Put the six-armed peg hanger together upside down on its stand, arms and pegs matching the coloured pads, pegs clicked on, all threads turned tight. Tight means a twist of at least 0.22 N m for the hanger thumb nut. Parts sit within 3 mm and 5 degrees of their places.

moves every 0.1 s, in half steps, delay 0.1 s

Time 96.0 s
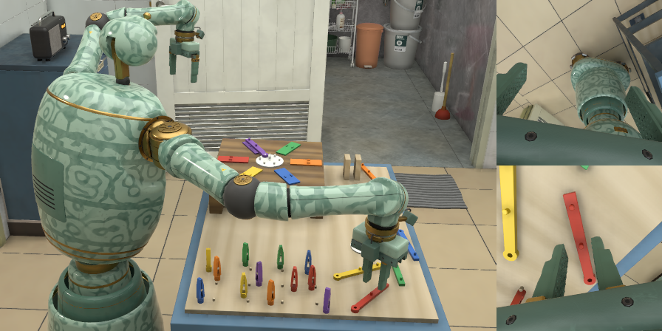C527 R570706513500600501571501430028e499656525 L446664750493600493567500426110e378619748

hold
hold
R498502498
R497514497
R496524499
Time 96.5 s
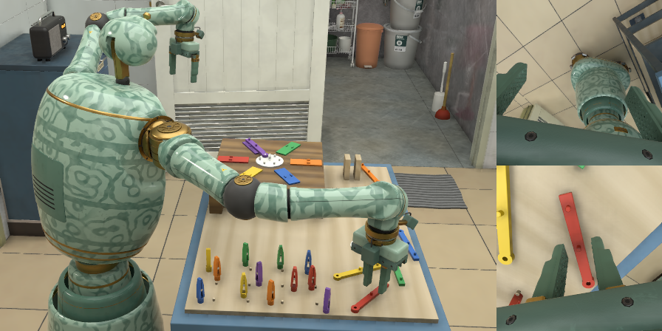C527 R570708513500600500571500430028e499656525 L446664750493600493567500426110e378619748

R498524500
R498516500
hold
hold
hold
R500500498498500500472
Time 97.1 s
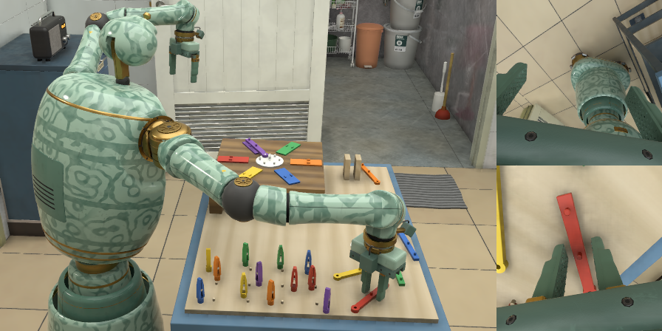C527 R569711513500600500571500430028e498657525 L446664750493600493567500426110e378619748

hold
R498500500500500500500
hold
hold
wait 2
R497472505500498500500e498504498
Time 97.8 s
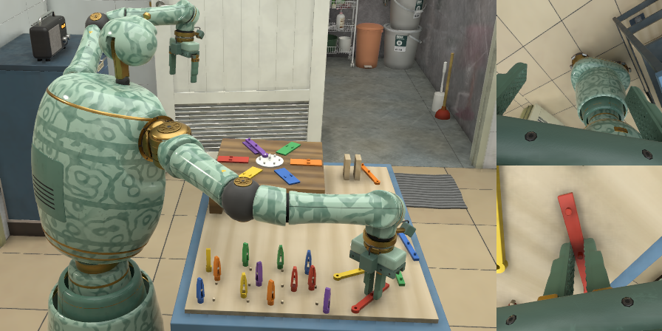C527 R569712513500600500571500430013e498657524 L446664750493600493567500426110e378619748

R491444514500492500500
R475430540500480500500
R459428565500466502500
R446440588500454502500
R436456605502446500500e464496480
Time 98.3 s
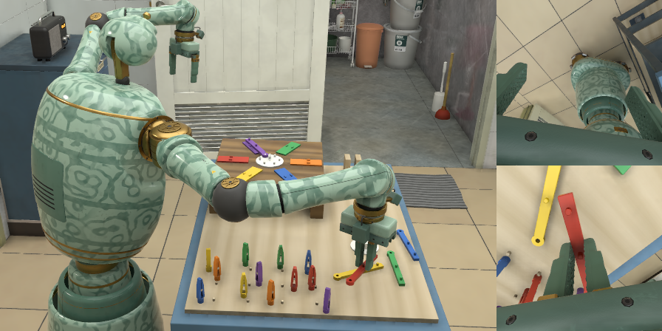C527 R562695526501600499586499448013e491654520 L446664750493600493567500426110e378619748

R430470612502442500500e470500485
R430476614502442502500e478498489
R430480614502442502500e493496496
R430480614502440502500e502496500
R429482616502440502500e515498507
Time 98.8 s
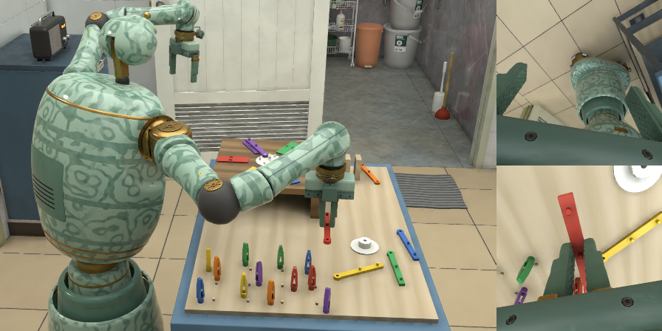C527 R544689556501600499600499500013e486654518 L446664750493600493567500426110e378619748

R431480616502442502500e530498515
R430480614502442502500e542500522
R428478613502440502500
R430480614502440502500
R431480616502440502500
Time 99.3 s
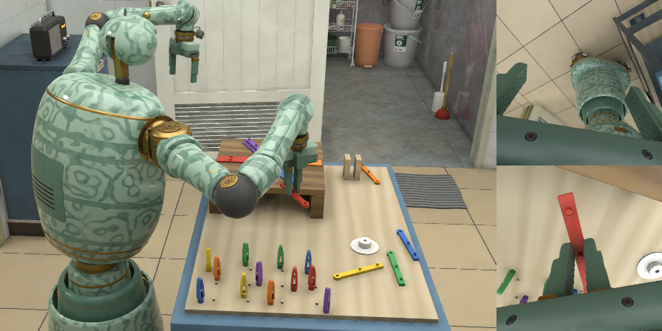C527 R526683586501600499586499551013e498653525 L446664750493600493567500426110e378619748

R429480616502440502500
R428480613502440502500
R430480614502442502500
R430480614500442502500e586478630
R430482614500440502500
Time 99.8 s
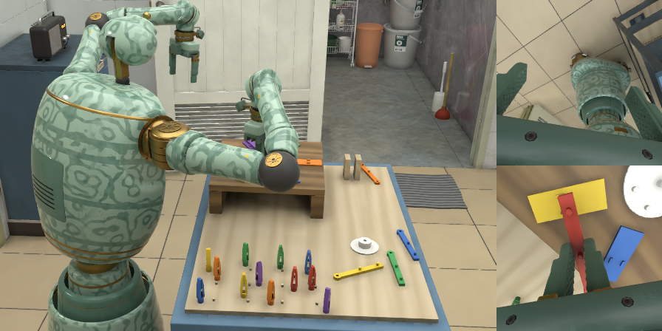C527 R508678617501600499547500588013e522649552 L446664750493600493567500426110e378619748

R433488610502442502500
R442508594502452502500
R454528570502464502500
R473540541502478500500
R486542519502488500500
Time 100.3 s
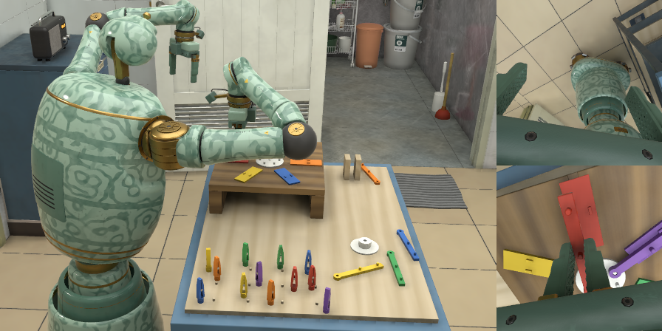C527 R495682638501600499510500600013e531648581 L446664750493600493567500426110e378619748

R494526507
R498510502
hold
hold
hold
R498502500498502500500
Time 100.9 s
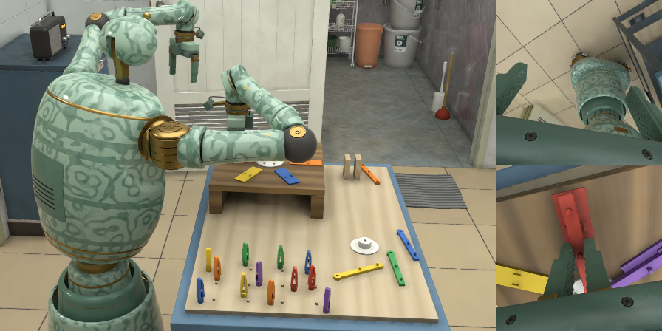C527 R494686639500600500508500600013e531651581 L446664750493600493567500426110e378619748

R498504500498502498500
R500508500
R500510498
R498510498
R500500500500500500500
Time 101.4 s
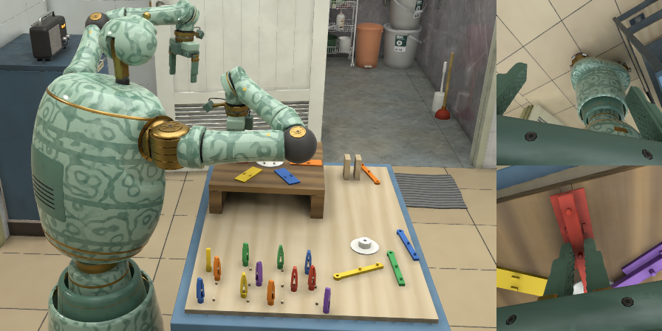C527 R494687639501600500509500600013e531651581 L446664750493600493567500426110e378619748

hold
hold
R498498498
hold
hold
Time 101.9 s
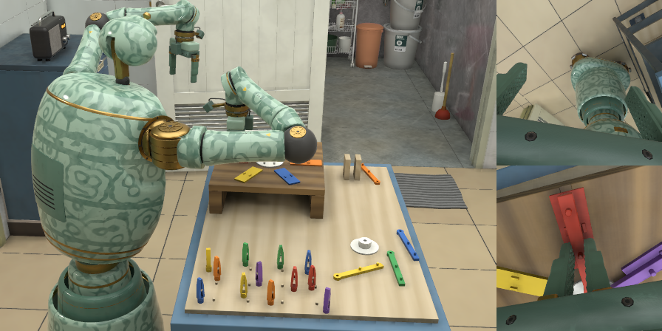C527 R494687639501600499509500600013e531651581 L446664750493600493567500426110e378619748

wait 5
R498500498
hold
hold
R500500500
R500502502
hold
R500504500
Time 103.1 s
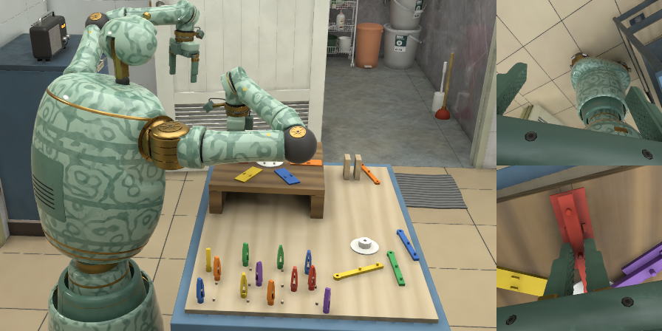C527 R494687639501600499509501600013e531651582 L446664750493600493567500426110e378619748

R500508500
hold
R500500500
hold
hold
hold
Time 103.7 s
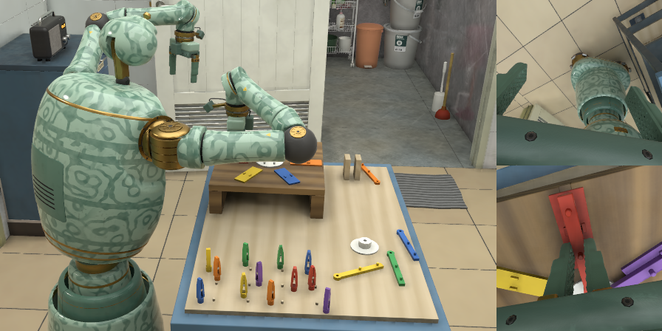C527 R494687640501600499509501600013e531651582 L446664750493600493567500426110e378619748

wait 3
R500498500
hold
hold
R498500500
R498502498
hold
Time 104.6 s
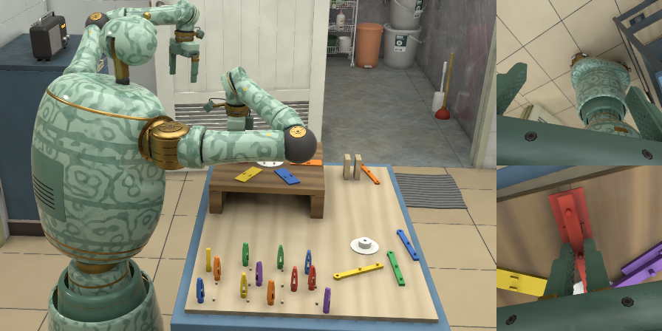C527 R494687640501600499509500600013e531651582 L446664750493600493567500426110e378619748

R500504500
R500506500
hold
hold
hold
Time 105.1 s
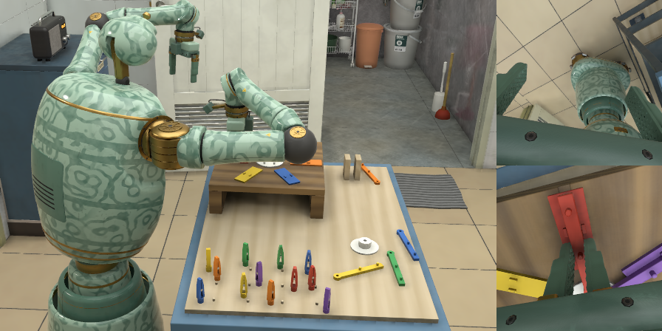C527 R494688640502600500509500600013e531651582 L446664750493600493567500426110e378619748

R498500500500500500515
R498496498
R501476496500502502500
R506456491500510502500
R524454475500530500500
